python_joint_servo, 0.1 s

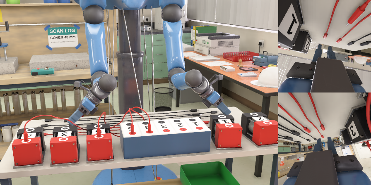R joints -5 23 87 -48 -107 -96, 564 -334 913, 0 -71 -70, 100 -6 6, 22. L joints -3 23 86 -46 -105 -99, 574 347 914, 2 70 -71, -100 -3 -5, 22. Torso joints 657. Base. Camera 1793 -228 1399, -95 14 -29, 15 99 -1
right.servo_j([-0.082, 0.395, 1.513, -0.832, -1.864, -1.678])
right.gripper.move(0.022)
left.servo_j([-0.051, 0.410, 1.499, -0.810, -1.826, -1.723])
left.gripper.move(0.022)
torso.move(0.657)
base.move(0.000, 0.000, 0.000)

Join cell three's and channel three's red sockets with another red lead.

right.servo_j([-0.105, 0.378, 1.438, -0.880, -1.810, -1.669])
left.servo_j([-0.064, 0.398, 1.410, -0.870, -1.764, -1.708])
